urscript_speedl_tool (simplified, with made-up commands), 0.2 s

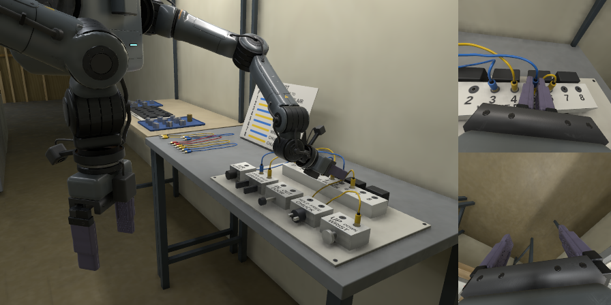R -184 298 477, 0 100 0, 23 0 97, 94. L 341 374 989, 83 47 30, 35 -1 -94, 11. Base. Camera 456, 0 30 95, 100 -1 0

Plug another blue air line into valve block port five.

right: speedl(in_tool([0.000, 0.000, 0.000, 0.00, 0.00, 0.00]), a=5)
right: rq_move(0)
left: speedl(in_tool([-0.045, -0.002, 0.014, 0.00, -0.05, 0.03]), a=5)
left: rq_move(255)
set_base([0.000, 0.000, 0.00])
